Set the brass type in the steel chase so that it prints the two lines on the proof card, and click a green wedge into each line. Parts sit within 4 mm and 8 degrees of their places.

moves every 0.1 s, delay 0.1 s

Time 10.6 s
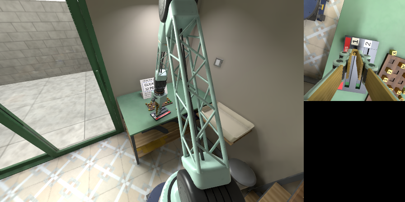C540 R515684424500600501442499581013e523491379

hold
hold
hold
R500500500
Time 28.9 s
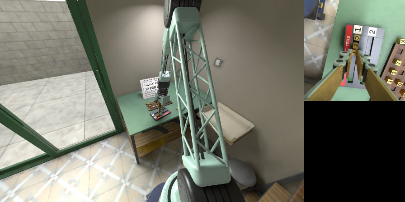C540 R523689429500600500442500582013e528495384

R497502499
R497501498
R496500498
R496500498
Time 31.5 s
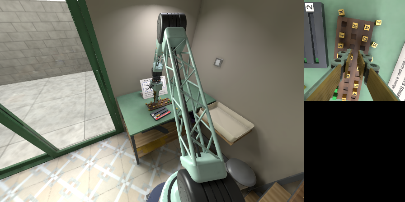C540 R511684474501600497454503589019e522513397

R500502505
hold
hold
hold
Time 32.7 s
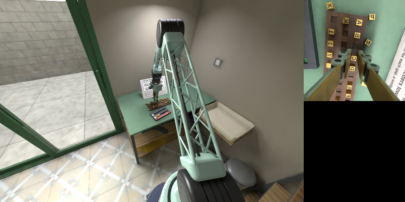C540 R510689478500600500455500589019e522517400

hold
hold
hold
hold
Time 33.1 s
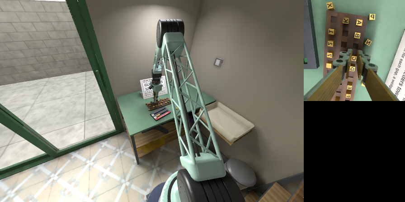C540 R510689478500600500455500589013e522517400

R500499500
R500495500
R500489500
R500484500
R500482499500499500500
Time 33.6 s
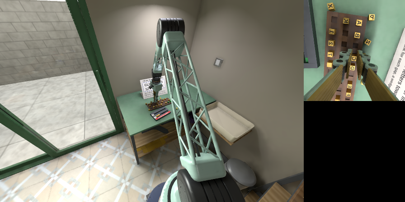C540 R510687478500600500455500589013e522516399

R501486496500492500500
R502492492500484500500
R504495486499474500500
R505496482499466499500
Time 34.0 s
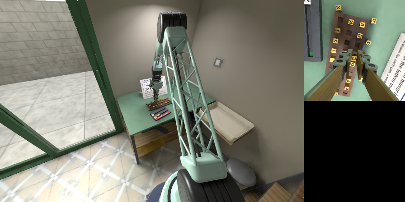C540 R511681476500600501444499583013e523511395

R506496480499462500500
R505497480499462500500
R505499480499462500500
R505500481499462499500
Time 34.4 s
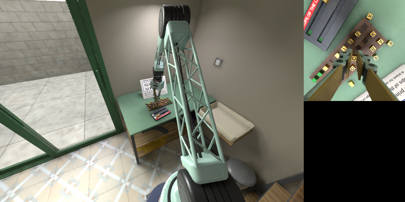C540 R513679468500600501409499541013e524505391

R506499481499462499500
R505499480499462500500
R505500480499461500500
R505500480499461500500
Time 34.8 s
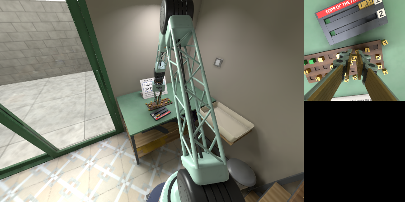C540 R516679458500600501403500475013e526499387

R506499480499462500500
R506500481499462500500
R505500480499462499500
R505500480499462499500
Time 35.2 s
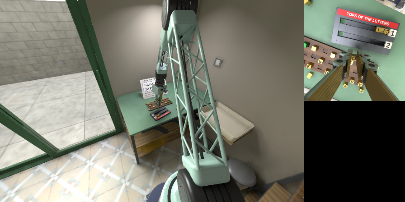C540 R518679449500600500435500424013e527496384

R505499480499461500500
R506500480499461500500
R506501480499462500500
R506502480499462500500
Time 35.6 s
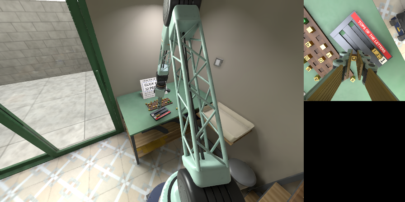C540 R521679441500600501482500402013e528493382

R506504481499462500500
R505505481499463500500
R504506485500470500500
R503506489500479499500
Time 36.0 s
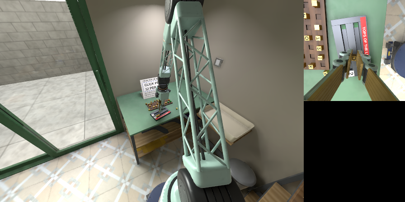C540 R523681433500600500539500408013e529491380

R502508494499488499500
R500510498
R500507500
hold
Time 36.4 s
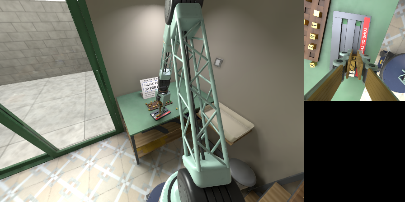C540 R524685430500600500558500418013e529492382

R500499500
hold
hold
R500502500
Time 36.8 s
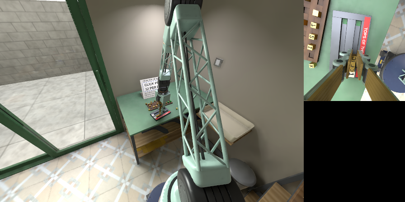C540 R524685430500600500557500418013e529493382

R500504500
R500505500
R500505500
R500506500
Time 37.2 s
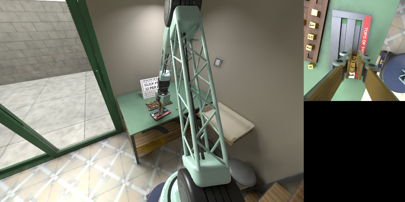C540 R524687430500600500557499418013e529494383

R500506500
R499504499
R498502498500500500510
R498501499501500500506
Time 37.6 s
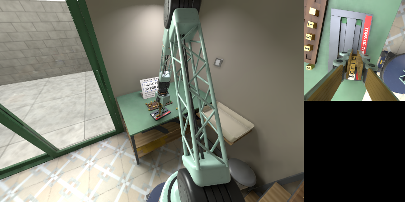C540 R523689429500600500557499418013e528496384

hold
hold
hold
hold
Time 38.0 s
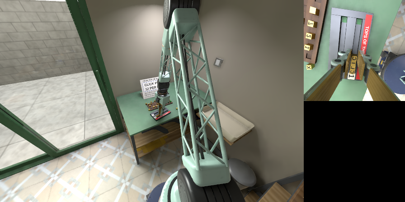C540 R523689429500600500557500418019e528496384

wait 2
R500495500
R499490501
R493488506500501500500
R485490514499502500500
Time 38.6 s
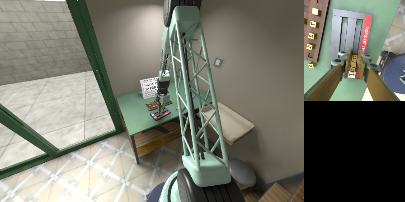C540 R523686430500600501557500418019e528494383

R476493523499503500500
R469497530500504500500
R464500535500505500500
R462500537500505501500
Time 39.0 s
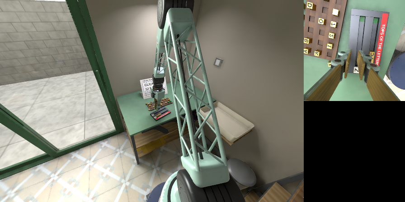C540 R511684441501600499552499415019e522495383

R464500536501505501500
R467502533502505501500
R473506526502504501500
R481508518
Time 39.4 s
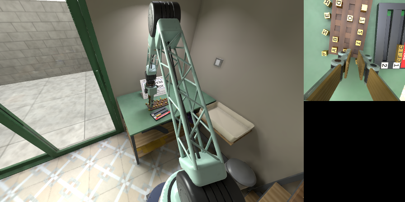C540 R496684456501600499546498411019e513504388

R491505510502501501500
hold
R500500500
hold
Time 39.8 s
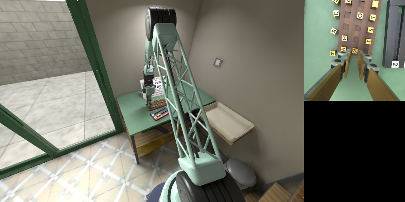C540 R492686460501600500544499410019e509507391

R500501500
R501504500
R501508500
R500508500
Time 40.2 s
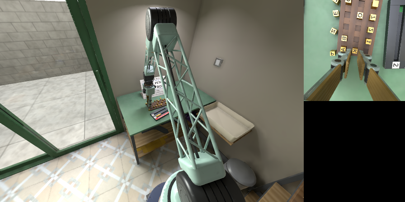C540 R492687459500600500544500410019e510508391

R499506500
R500504500
R500503500500500500481
hold
